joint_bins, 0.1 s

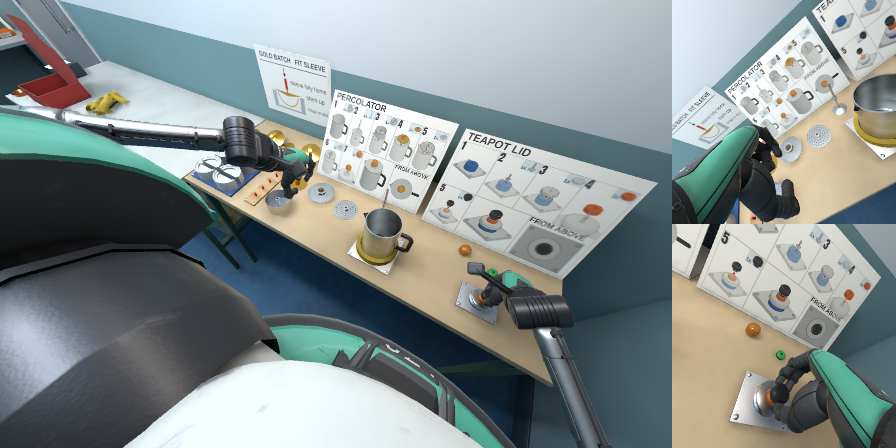R joints -3 29 -23 114 -3 -70 49, 416 -202 862, 1 1 -100, 97 -26 0, 21, tips 11 29 124, 24 65 125, 6 64 124, -10 43 56, -22 42 51. L joints 50 98 -73 134 43 -44 58, 373 327 1013, 1 0 -100, -100 0 -1, 20, tips 16 -22 107, 17 -71 107, 6 -44 74, -10 -40 66, -22 -39 60. Torso joints 385. Base. Head 31 54. Camera 69 37 1433, 49 30 -82, 51 -86 -1

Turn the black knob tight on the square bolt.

129 120 128 125 117 121 139 16 128 128 128 128 128 128 128 128 128 128 128 128 128 128 128 128 128 128 128 128 128 128 55 128 128 128 128 128 128 128 128 128 128 128 128 128 128 128 128 128 128 128 128 128
